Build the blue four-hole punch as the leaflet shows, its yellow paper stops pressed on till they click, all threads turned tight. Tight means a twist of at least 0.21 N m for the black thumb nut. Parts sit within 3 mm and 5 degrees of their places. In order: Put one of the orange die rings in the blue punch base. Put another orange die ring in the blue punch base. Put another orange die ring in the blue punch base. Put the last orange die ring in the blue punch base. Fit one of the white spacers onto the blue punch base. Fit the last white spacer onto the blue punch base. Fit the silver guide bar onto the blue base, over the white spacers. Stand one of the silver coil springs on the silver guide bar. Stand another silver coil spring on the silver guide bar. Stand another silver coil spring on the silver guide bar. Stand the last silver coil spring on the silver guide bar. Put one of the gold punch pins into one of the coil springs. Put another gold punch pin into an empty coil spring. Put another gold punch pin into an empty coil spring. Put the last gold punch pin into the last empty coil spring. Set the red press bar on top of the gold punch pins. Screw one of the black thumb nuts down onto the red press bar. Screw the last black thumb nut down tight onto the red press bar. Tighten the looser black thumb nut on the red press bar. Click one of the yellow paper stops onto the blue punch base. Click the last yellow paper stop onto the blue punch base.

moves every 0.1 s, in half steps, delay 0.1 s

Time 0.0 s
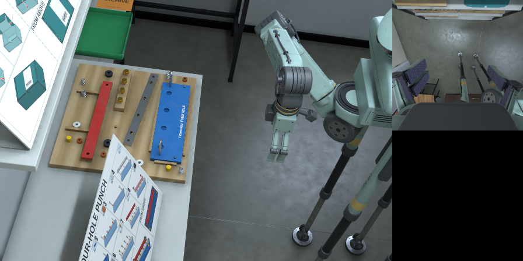C550 R586801494500600500507500600120e587773578

hold
B504499500
B513498500
B527495499
B540493498
B551491498
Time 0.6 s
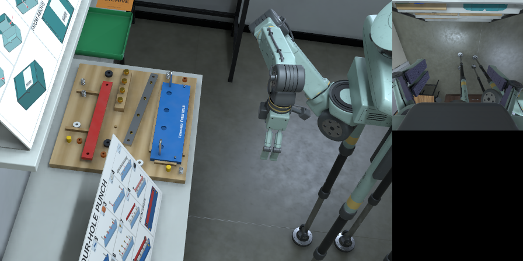C550 R582800495500600500507500600120e582773579

B558490498
B563489498
B564489498
B561489498
B555490498
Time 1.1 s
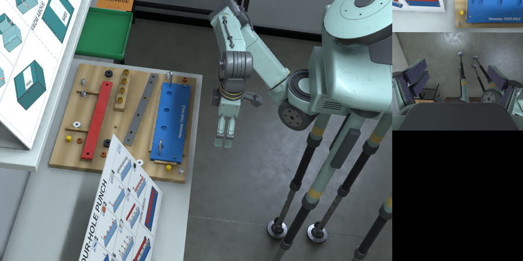C550 R547801504500600500508500600120e553773587

B548491498
B539493499
B526496499
B512498499
hold
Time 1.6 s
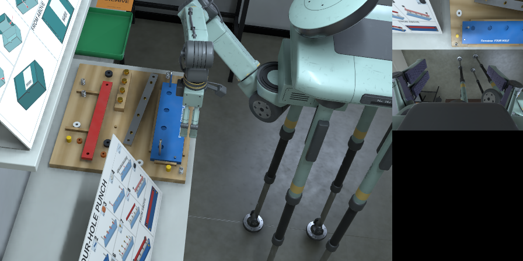C550 R527801510500600500508500600120e530773594

hold
hold
hold
hold
hold
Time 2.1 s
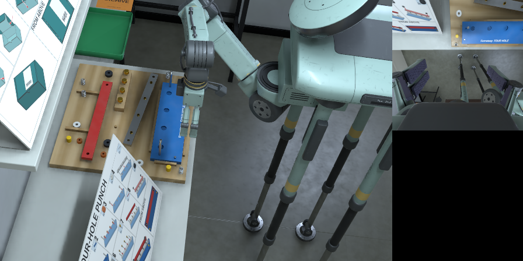C550 R527801510500600500508500600120e530773594

R499500525500488500500
R497500550500472500500
R492502555500458500500
R487504544500450500500
R487504534502444500500e492532518
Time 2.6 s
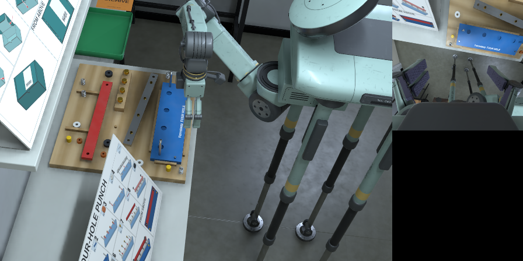C550 R527801518500600500490500600120e528779600

R486504530502442500500e509510523
R487502525500442500500e515502523
R486504522500442500500e515502519
R486504518500444500500e512502516
R487504517500442500500e511502514
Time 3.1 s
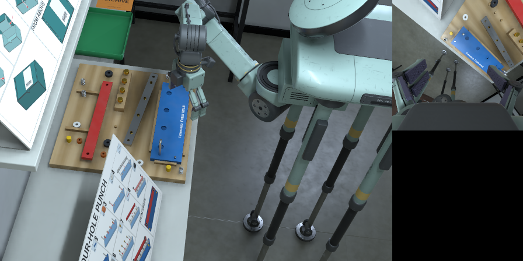C550 R523802526500600500438500579120e529784605

R487506517500442500500e509504514
R485508516500442502500e509504512
R485506516500442502500e509504512
R485506516500442500500e509504510
R485506514500444500500e507504511
